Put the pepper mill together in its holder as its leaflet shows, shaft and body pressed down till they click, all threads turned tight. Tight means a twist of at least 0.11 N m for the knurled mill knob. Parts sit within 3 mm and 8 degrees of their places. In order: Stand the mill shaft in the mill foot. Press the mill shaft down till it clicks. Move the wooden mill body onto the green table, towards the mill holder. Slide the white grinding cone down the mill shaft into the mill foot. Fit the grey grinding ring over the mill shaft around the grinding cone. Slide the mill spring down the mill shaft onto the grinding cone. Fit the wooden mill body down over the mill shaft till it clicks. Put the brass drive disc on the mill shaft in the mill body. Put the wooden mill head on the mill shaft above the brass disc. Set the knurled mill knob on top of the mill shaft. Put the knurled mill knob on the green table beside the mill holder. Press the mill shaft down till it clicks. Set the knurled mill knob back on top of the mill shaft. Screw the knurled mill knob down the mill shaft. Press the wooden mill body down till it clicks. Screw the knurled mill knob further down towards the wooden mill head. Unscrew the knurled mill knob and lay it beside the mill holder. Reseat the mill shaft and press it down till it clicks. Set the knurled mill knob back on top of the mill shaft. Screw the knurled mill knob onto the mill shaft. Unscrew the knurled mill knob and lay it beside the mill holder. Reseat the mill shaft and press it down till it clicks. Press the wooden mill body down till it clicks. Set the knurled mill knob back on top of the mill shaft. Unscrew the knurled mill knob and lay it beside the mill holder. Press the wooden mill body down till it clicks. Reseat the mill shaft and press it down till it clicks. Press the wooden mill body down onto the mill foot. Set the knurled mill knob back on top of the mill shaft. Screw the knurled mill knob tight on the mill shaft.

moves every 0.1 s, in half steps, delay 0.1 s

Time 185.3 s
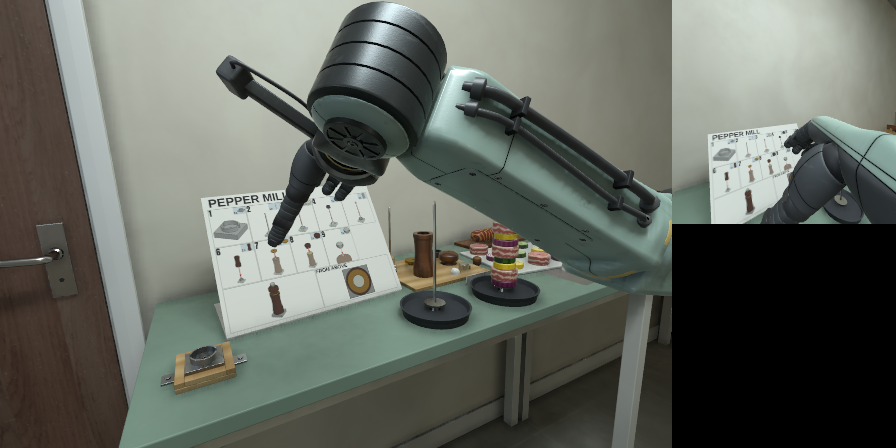C511 R487514361453569555539461583115t519487648i527625649m505626650r484626645e582524319

hold
R501500501
R501500504 B500500501
B500500502
B500500503
R503500503 B500500504
R503500506500502500500 B500500505
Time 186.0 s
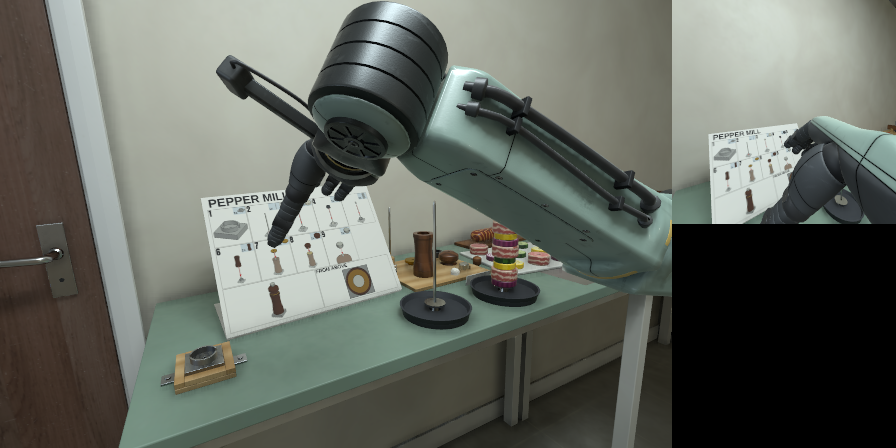C511 R487514360453569555539461583115t519487648i527625649m505626650r484626645e582525319

R502500509 B500500506
R502498511500502500500 B500500507
R504500513500502500500 B500500508
R505500514500502500500 B500500509
R506500516500504500500 B500500509
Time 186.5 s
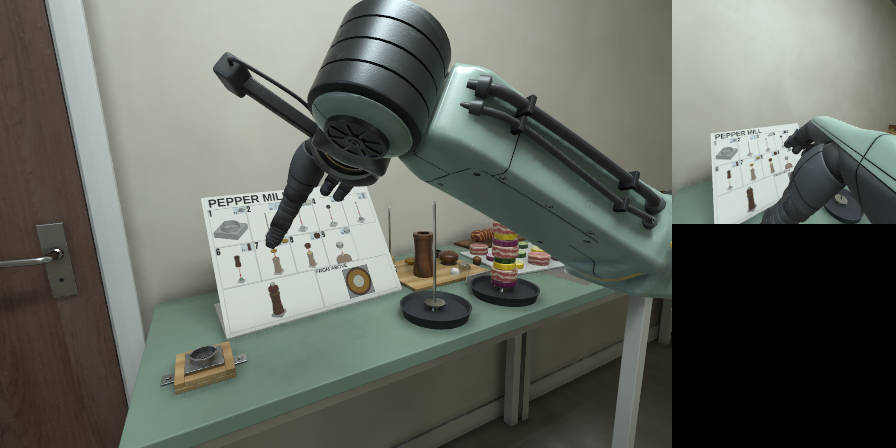C511 R486514359452569554538461584115t519487648i527625649m505626650r484626645e582525318

R506500519500504500500 B500500510
R505500522500504500500 B500500511
R507500523500504500500 B500500512
R508498525500504500500 B500500513
R507498528500504500500 B500500514
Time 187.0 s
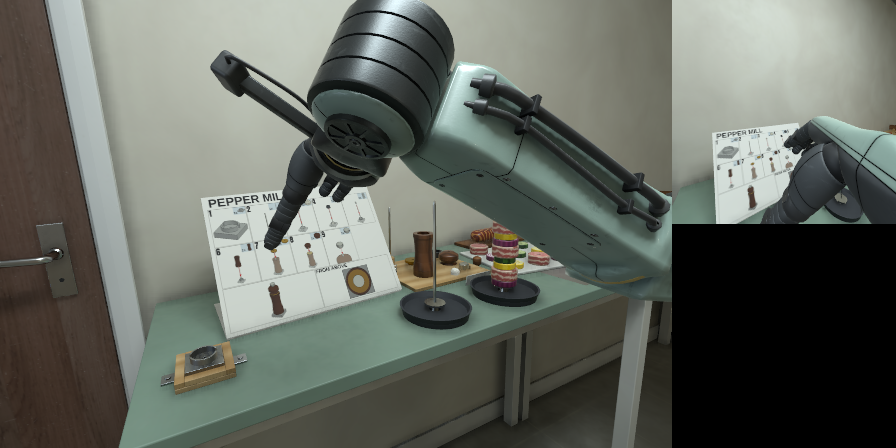C511 R486514358452569554537461584115t519487648i527625649m505626650r484626645e582525318

R508500529500506500500 B500500514
R509502531500506500500 B500500515
R510500533500506500500 B500500516
R509498536500506500500 B500500517
R510500537500506500500 B500500517
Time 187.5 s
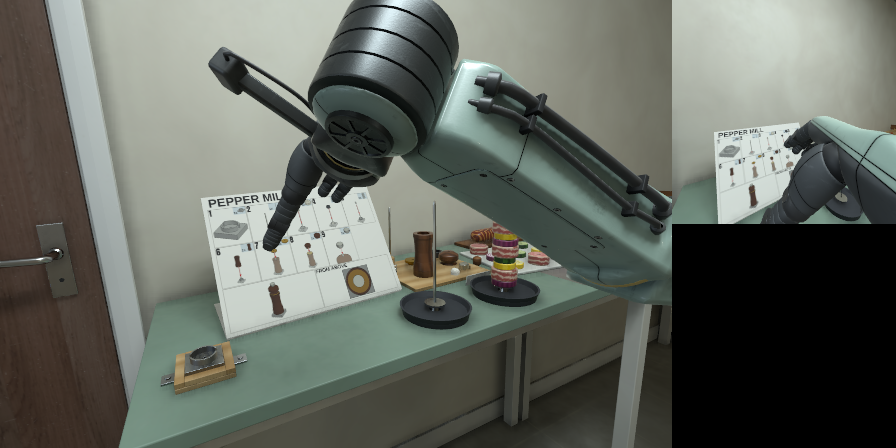C511 R486514357452569554537461584115t519487648i527625649m505626650r484626645e581526317

R509500538500508500500 B500500518
R511498541500508500500 B500500519
R512498540501506502500 B500500519
R512500542503508501500 B500500519
R511500545502508499500 B500500520
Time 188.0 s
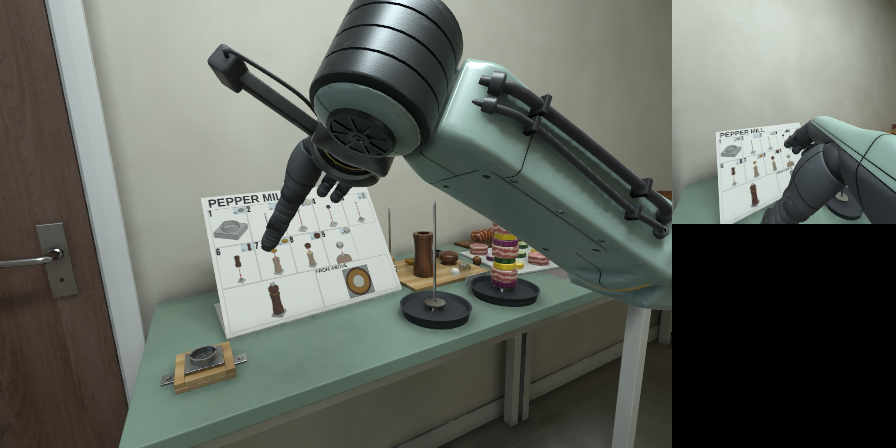C511 R486514356451569554537461584115t519487648i527625649m505626650r484626645e581527317

R511500545500508500500 B500500521
R513500546500508500500 B500500522
R513500548500508500500 B500500522
R513500550500510500500 B500500522
R514500549500510500500 B500500522
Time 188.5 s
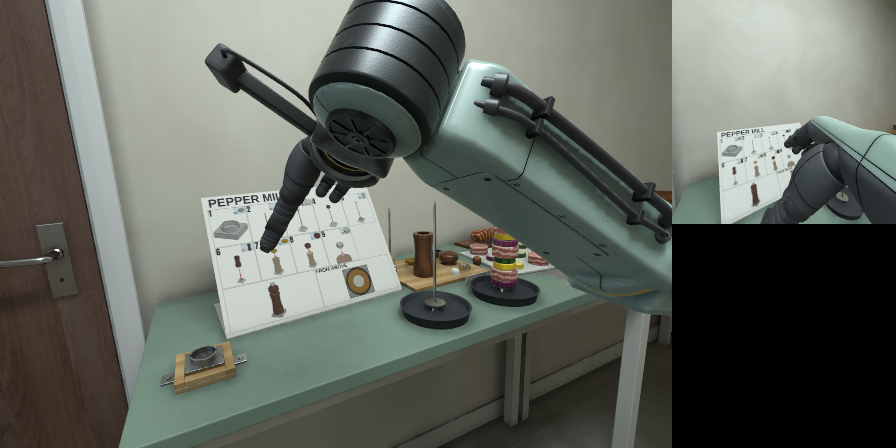C511 R485514355451569553536461585115t519487648i527625649m505626650r484626645e581528316

R514500551500508500500 B500500523
R513500551500508500500 B500500524
R514498551500510500500 B500500524
R514498555500510500500 B500500524
R513500555502510499500 B500500524
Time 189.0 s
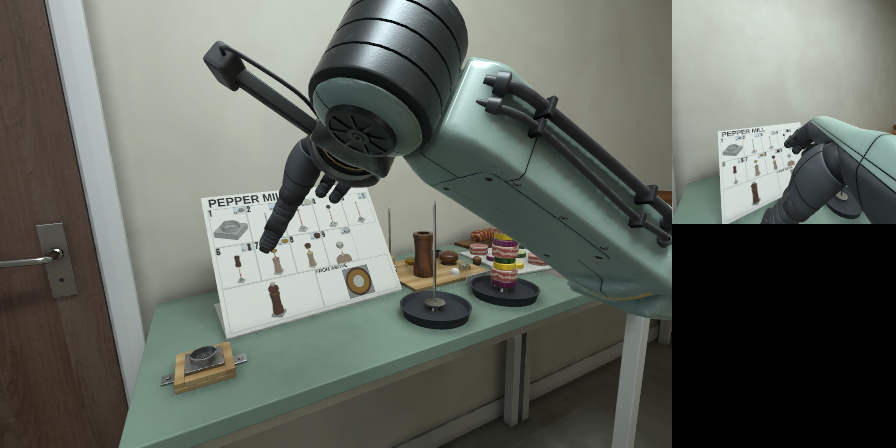C511 R485514354451569553536461585115t519487648i527625649m505626650r484626645e580529316

R515500556502510499500 B500500524
R516500556500510500500 B500500524
R515500556500510500500 B500500524
R514500557500510500500 B500500525
R514500554500510500500 B500500525
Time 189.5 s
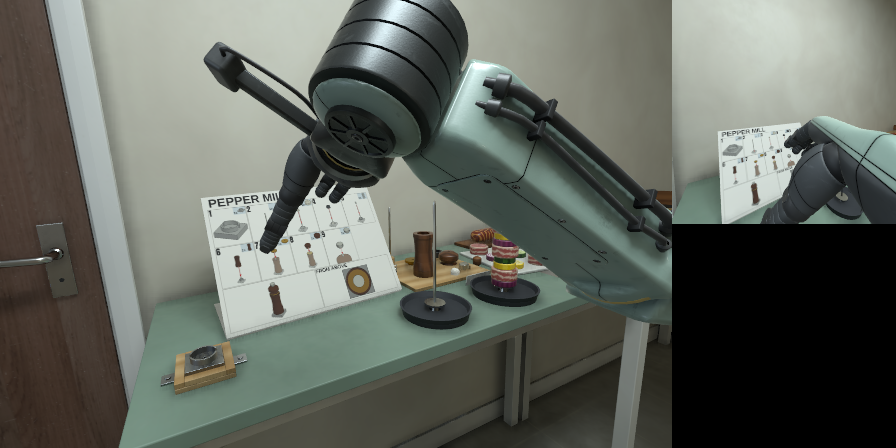C511 R485514354451569553536461585115t519487648i527625649m505626650r484626645e580530315

R515500554500510500500 B500500524
R515500558500510500500 B500500524
R514498558500510500500 B500500525
R514498556502510500500 B500500525
R515500554502512500500 B500500524
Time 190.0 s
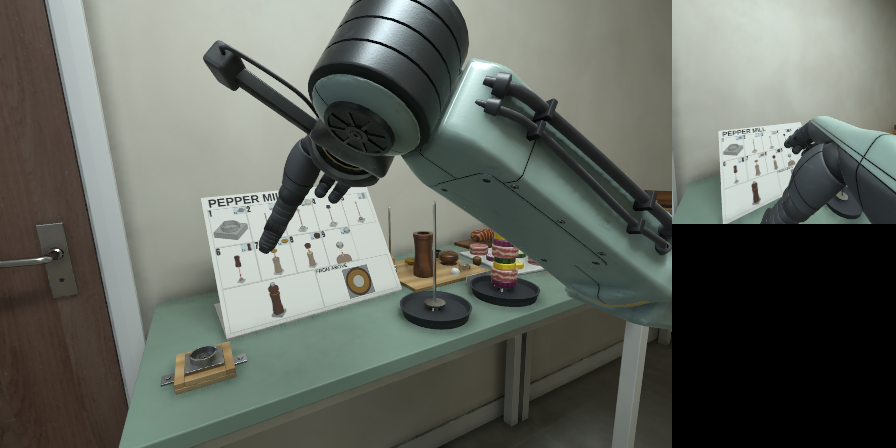C511 R485514354451569553535461585115t519487648i527625649m505626650r484626645e579531314

R515500554500512500500 B500500524
R515500556500510500500 B500500524
R514500557500510500500 B500500524
R514500555500510500500 B500500523
R515500555500510500500 B500500523
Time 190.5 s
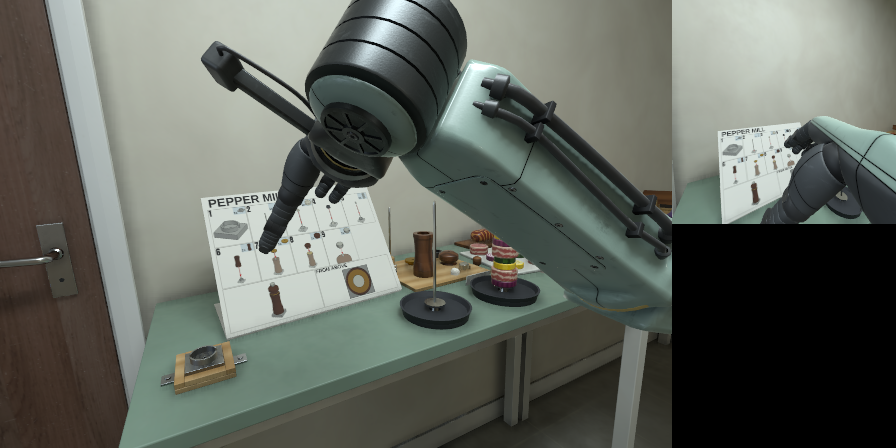C511 R485514354451569553536461585115t519487648i527625649m505626650r484626645e579531314

R514500555502510500500 B500500523
R513500553502508500500 B500500522
R514500551500508500500 B500500521
R513498552500510500500 B500500521
R512498550500510500500 B500500521
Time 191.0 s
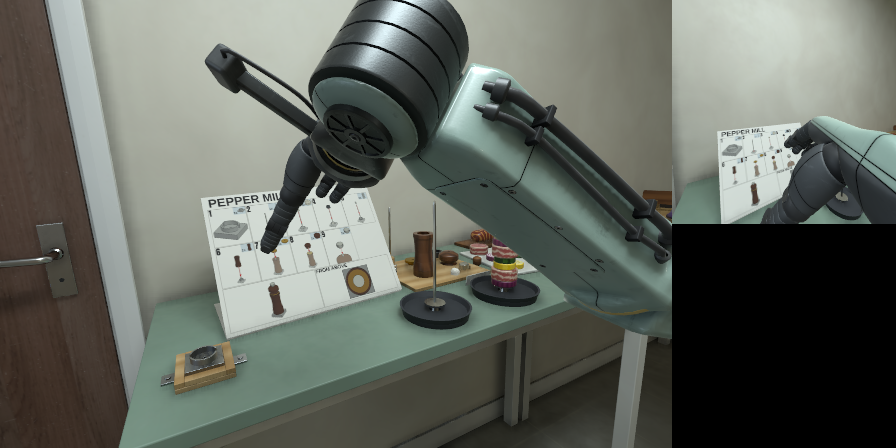C511 R485514355451569553536461585115t519487648i527625649m505626650r484626645e579532313

R512500548500508500500 B500500521
R513500546500508500500 B500500520
R512500547500510500500 B500500519
R511500547500508500500 B500500518
R511500545502508500500 B500500518
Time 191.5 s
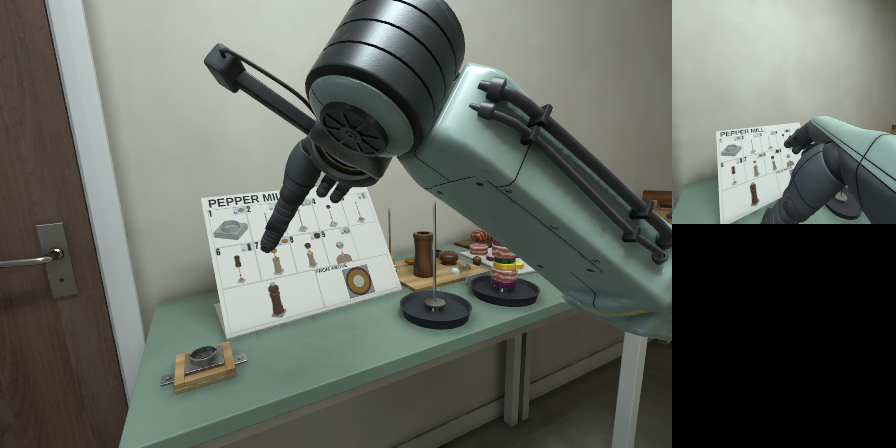C511 R485514356451570553536461585115t519487648i527625649m505626650r484626645e578533313

R512500543502508500500 B500500518
R512500541500508500500 B500500517
R510500539500508500500 B500500516
R509500539500506500500 B500500515
R509500538500506500500 B500500514
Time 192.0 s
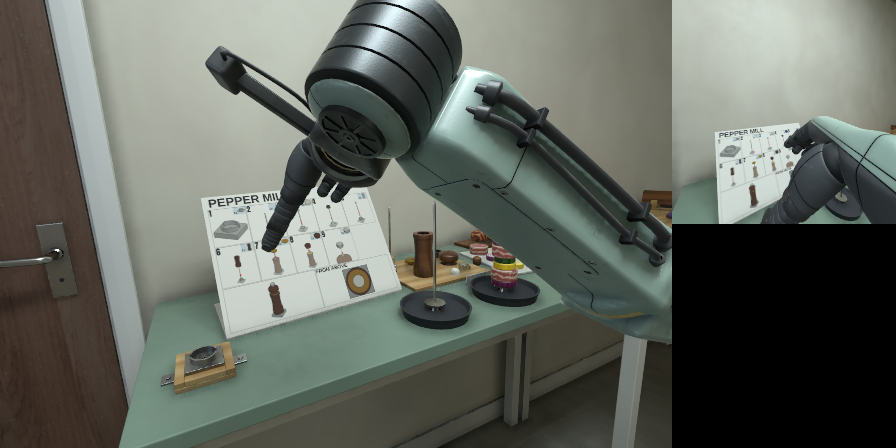C511 R486514356452569554537461584115t519487648i527625649m505626650r484626645e578533313

R511500536500506500500 B500500513
R509498532500506500500 B500500513
R509498530500506500500 B500500512
R507500530500506500500 B500500511
R507500528502506500500 B500500510
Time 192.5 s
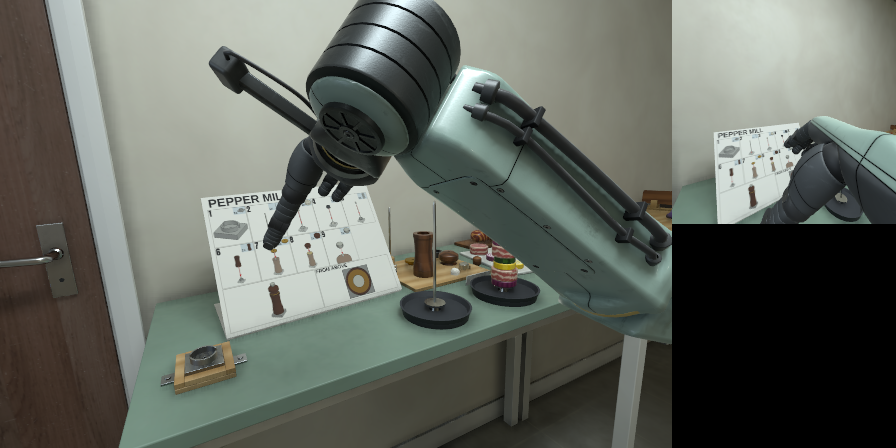C511 R486514357452569554537461584115t519487648i527625649m505626650r484626645e578534313

R507500526 B500500509
R507500524500504500500 B500500509
R506500522 B500500508
R504498519500504500500 B500500507
R504500517500504500500 B500500505
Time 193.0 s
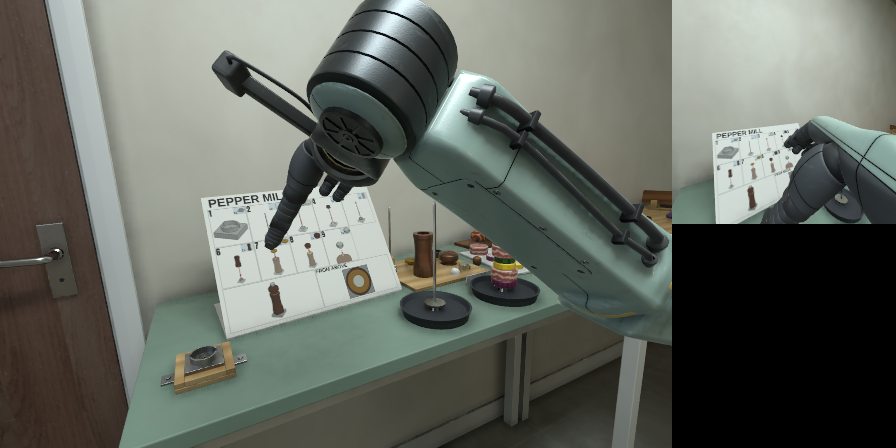C511 R486514358452569554538460584115t519487648i527625649m505626650r484626645e578534313

R505500515 B500500505
R505500514500502500500 B500500504
R503498511 B500500503
R502500511500502500500
R502500509500502500500 B500500501
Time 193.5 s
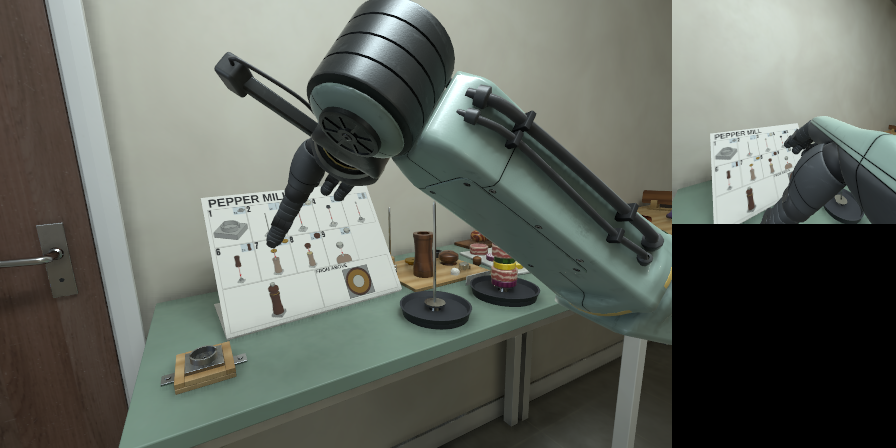C511 R487514360453569555539461583115t519487648i527625649m505626650r484626645e578534313

R503500505
R508500500 B503500500
R513500499 B506500500
R514500495 B508500500
R516502492 B509500499
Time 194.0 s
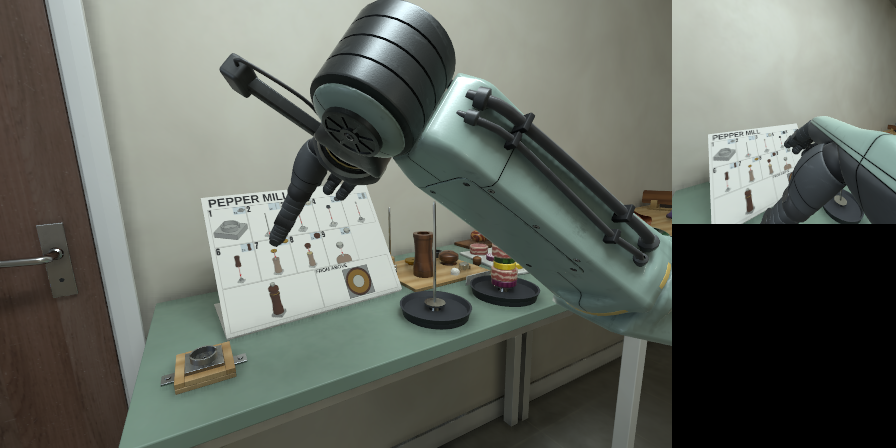C511 R487514361453569555539461583115t519487648i527625649m505626650r484626645e578535314

R521500491 B512500499
R525500490500502500500 B514500500
R525500490 B514500500
R525502490 B514500500
R526500488 B514500500
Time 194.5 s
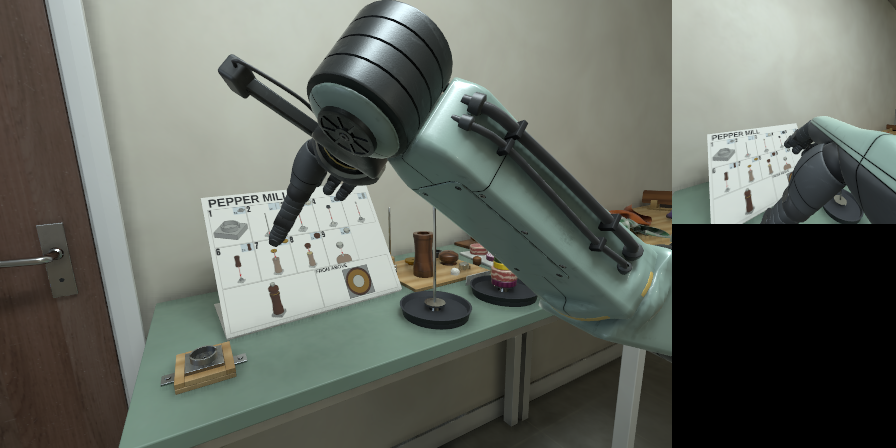C511 R487514361453569555539461583115t519487648i527625649m505626650r484626645e575538316

R526498488 B514500500
R523500491 B513500500
R518502494 B511500500
R514500493 B508500500
R512498495 B506500500
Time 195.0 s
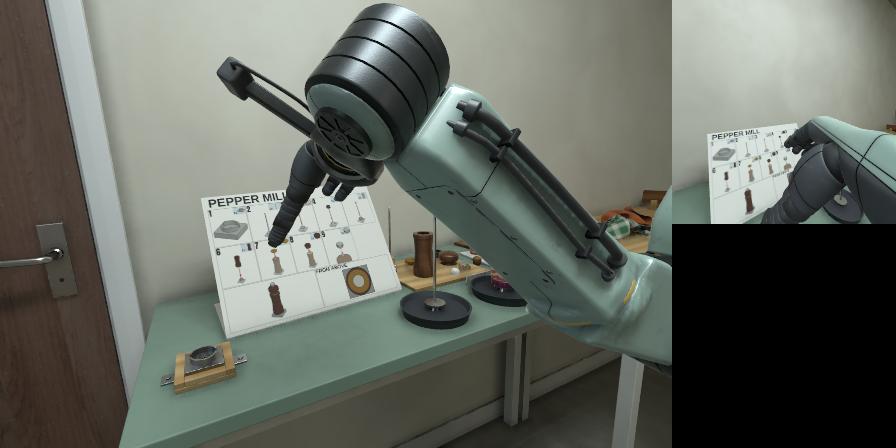C511 R487514361453569555539461583115t519487648i527625649m505626650r484626645e574540318

R509498496
hold
hold
hold
hold
hold
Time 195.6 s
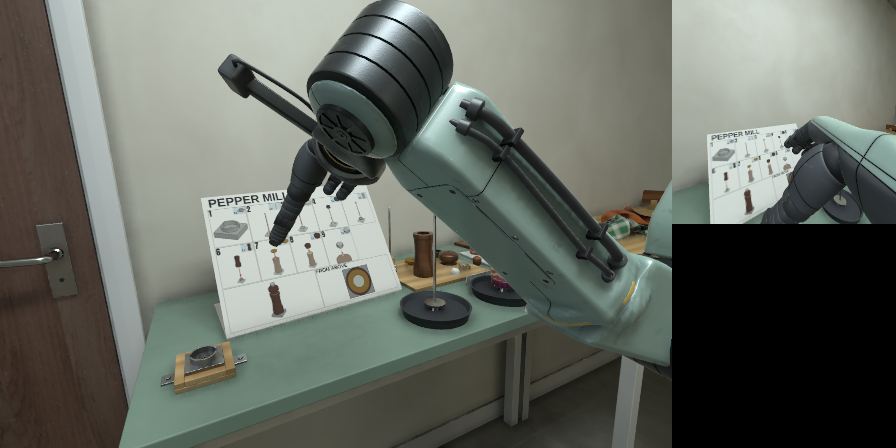C511 R487514361453569555540461583115t519487648i527625649m505626650r484626645e573540318

E487501
E461504
E427507
E396510
E375512
E367513
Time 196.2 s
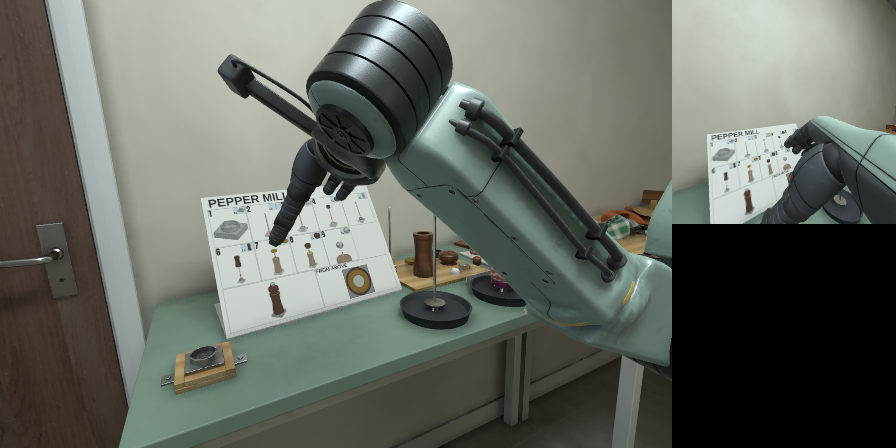C511 R487514361453569555540461583115t519487648i527625649m505626650r484626645e573540318

E374512
E395510
E428507
hold
hold
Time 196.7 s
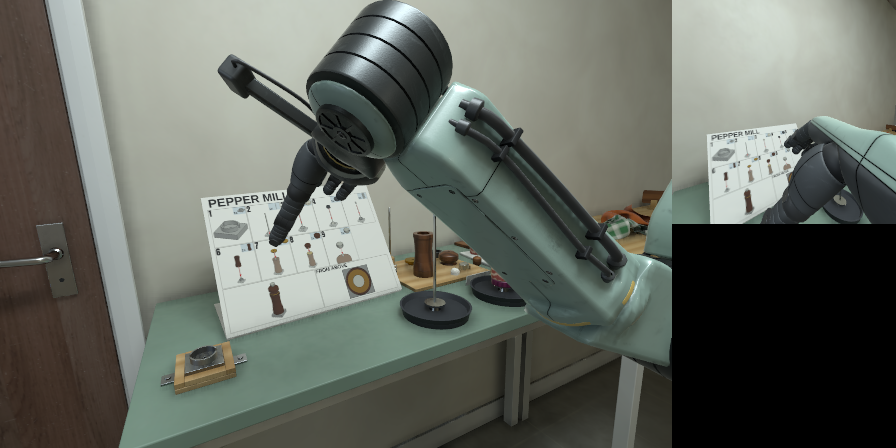C511 R487514361453569555540461583115t519487648i527625649m505626650r484626645e573540318

hold
hold
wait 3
Rm500499500
Ri498500500m500482499r500490501
Ri495500500m500452485r500456495
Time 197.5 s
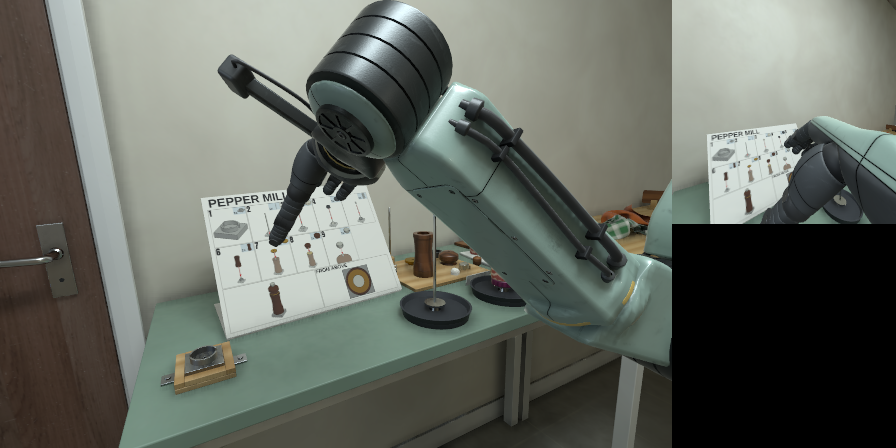C511 R487514361453569555540461583115t519487648i527625649m505621650r484624646e573540318

Ri493500499m502436458r502427464
Rm503448444r503437441
Rm503475457r503468446
hold
Rm500499494r500499491
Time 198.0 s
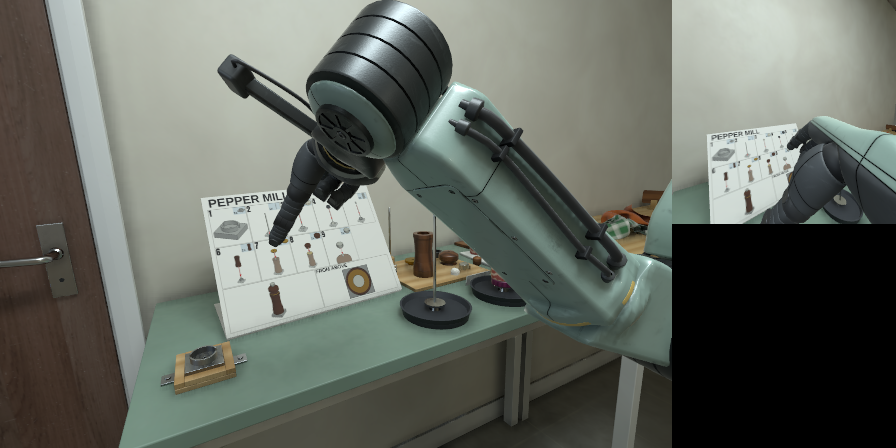C511 R487514361453569555540461583083t520487647i520625648m508552592r487548586e573540318

Rr500501494
hold
hold
hold
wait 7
R513498521495500507500t500503501i499491502
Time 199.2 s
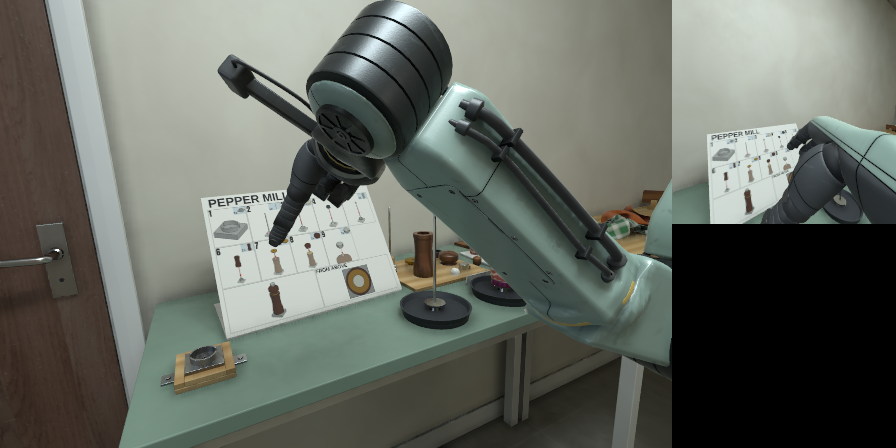C511 R487514361453569555540461583083t520487647i520625648m508552590r487549580e573540318

R526494543489500512500t500506501i500487502
R540492566484500519500t500509501i500486501
R549492582481502524500t500510500i500488500
R554492591480502525500t500510500i500490500
R557492594481502524500t500511500i500490500
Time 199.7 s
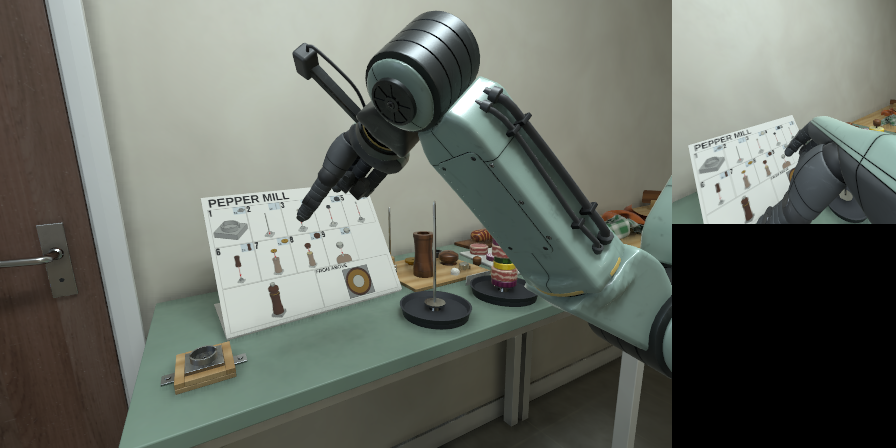C511 R498512379441567544545482587061t520499649i520606650m508552590r487549580e580545328

R557494594484504521500t500511500i500489500
R558496592487504522500t500511500i500489500
R558500592493504516500t500511500i500489500
R558504592499506511500t500511500i500489500
R558510590501508507500t500511500i501489500
